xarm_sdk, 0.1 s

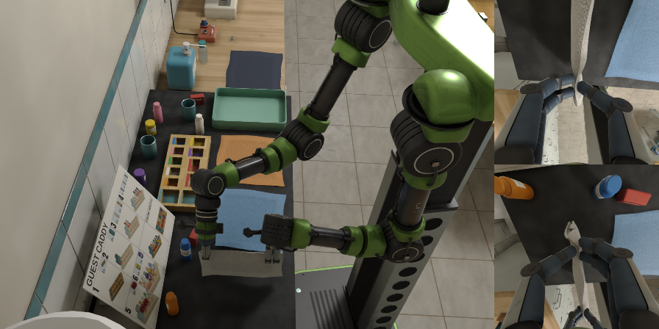R 547 104 155, 0 0 -100, -18 -98 0, 1, tips 0 -8 142, 12 11 145, -12 9 145. L 363 137 154, 0 0 -100, -18 -98 0, 0, tips 0 8 142, 12 -10 144, -12 -9 144. Base. Camera 566 905 1416, -10 -66 -74, -99 13 2
right.set_servo_cartesian([547.2, 103.6, 155.5, -179.9, -0.3, -10.5])
right.set_gripper_position(6)
right.move_thumb(0.0, -8.1, 141.9)
right.move_index(11.5, 10.9, 145.1)
right.move_middle(-11.5, 9.1, 144.5)
left.set_servo_cartesian([363.1, 137.1, 154.3, -180.0, 0.0, -10.6])
left.set_gripper_position(3)
left.move_thumb(0.0, 8.2, 141.9)
left.move_index(11.5, -10.0, 144.3)
left.move_middle(-11.5, -8.8, 144.2)
base.move(0.0, 0.0, 0.0)

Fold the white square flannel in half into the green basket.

right.set_servo_cartesian([544.0, 77.6, 160.7, -180.0, -0.2, -10.6])
right.set_gripper_position(0)
right.move_thumb(0.0, 14.0, 128.9)
right.move_index(11.5, -9.9, 135.1)
right.move_middle(-11.5, -9.6, 135.6)
left.set_servo_cartesian([359.9, 111.1, 158.7, -180.1, 0.0, -10.6])
left.set_gripper_position(0)
left.move_thumb(0.0, -13.4, 129.1)
left.move_index(11.5, 8.5, 135.4)
left.move_middle(-11.5, 8.3, 135.0)
base.move(0.1, 0.0, 0.0)
